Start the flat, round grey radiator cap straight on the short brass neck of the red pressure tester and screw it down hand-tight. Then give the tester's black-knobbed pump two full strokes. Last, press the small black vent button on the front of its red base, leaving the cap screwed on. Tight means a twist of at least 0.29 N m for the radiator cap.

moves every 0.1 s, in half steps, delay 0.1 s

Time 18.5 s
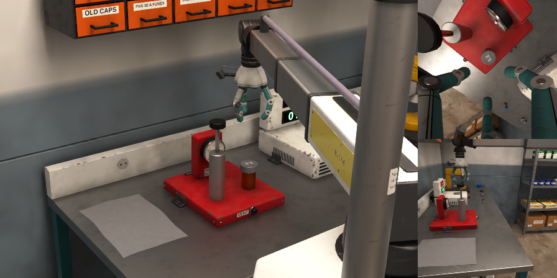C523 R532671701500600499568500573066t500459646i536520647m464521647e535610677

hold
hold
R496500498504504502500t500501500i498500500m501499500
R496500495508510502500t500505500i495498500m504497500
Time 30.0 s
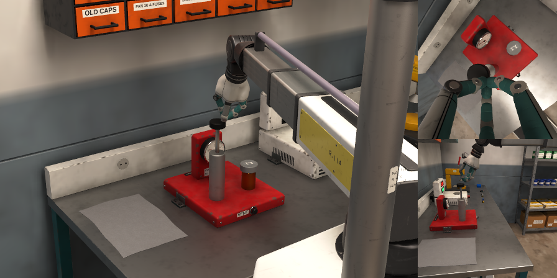C523 R515665679486590541573538443000t500493644i505503643m494502643e528610631

R546498472505464491500t500508496i489494493m511494493
R543498473505464491500t500501499i497498499m503499499
R544498471506464492500t500498501i501501501m499501501
R545498474507464490500
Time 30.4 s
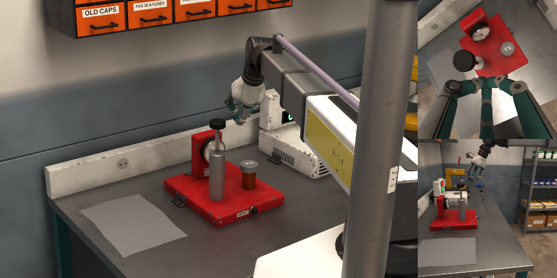C523 R524665674481590540587534464000t500492644i506503644m493502644e539610625

R546498472507466490500
R545498474507466490500t500505497i494496496m507497496
R544498471507464490500t500515491i483490487m518491487
R543498473508466493500t500522485i474485477m526486477
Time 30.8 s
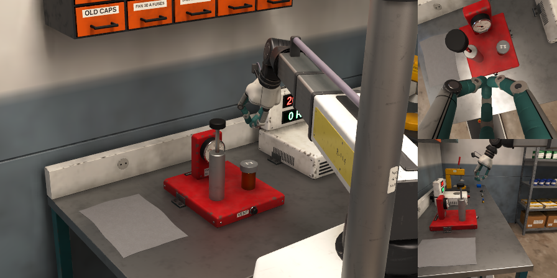C523 R533665668477589539595529488000t500492644i506503644m493503644e548610620

R540496473508468493500t500515491i482490486m518490486
R535498480505474494500t500508496i490494493m510494493
R526498484505480496500t500501500i498498499m502499499
R515500492502488496500t500498501i503500501m498501501
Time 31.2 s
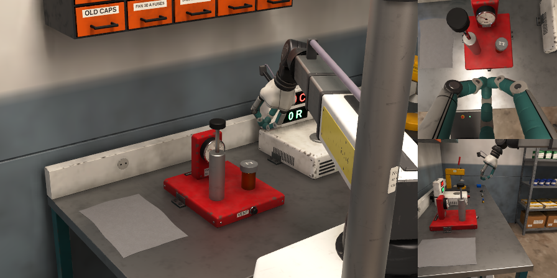C523 R541664663474588539596525509000t500493644i505503643m493502644e557610615

Ri502500501
hold
Rt500505497i494496496m507496496
Rt500515491i483490487m519490487
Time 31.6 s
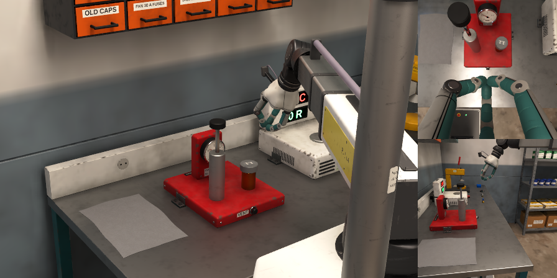C523 R542664662473588538596524513000t500491645i507504644m492503644e560610614

R500498500t500521486i476485478m526486478
Rt500514492i483490487m518490487
Rt500507496i491494494m510495494
Rt500501500i500499500m502500500
R500502500t500498500i502500501m499502501
R500506500t500499500i502500501
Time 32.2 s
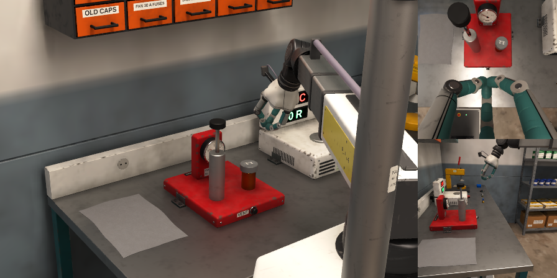C523 R542664662473589538596524513000t500492645i506503644m493503644e559610614

R500514500e501516498
R500524500t500507496i492495494m509495494e501526498
R500534500t500517490i480489485m520489485e501536498
R500544500t500521487i476486479m525486479e498542499
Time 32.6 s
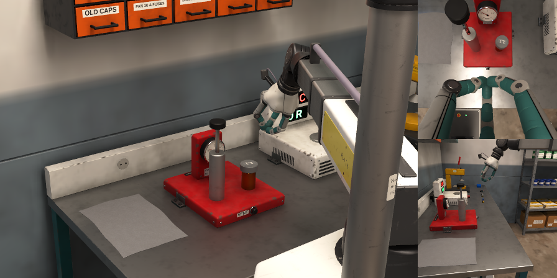C523 R542668662473589538596524513000t500492644i506503643m494503644e559612614

R500550500t500513492i483490488m517491488e497546501
R500558500t500506497i491495495m509495495e496548503
R500560500t500499500i499500500m501499500e495548504
R500558500502500501500t500498501i501501501m498500501e496548503
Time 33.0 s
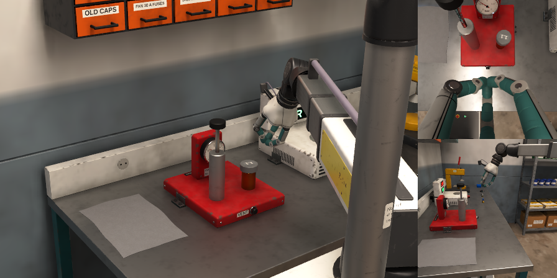C523 R542677662474589537597523512000t500493644i506503643m494503644e559621614

R500558500e497548501
R500556500e500548500
R500556500t500505497i494497496m506496496e500548500
R500558500t500515491i482490487m518490487e500548500
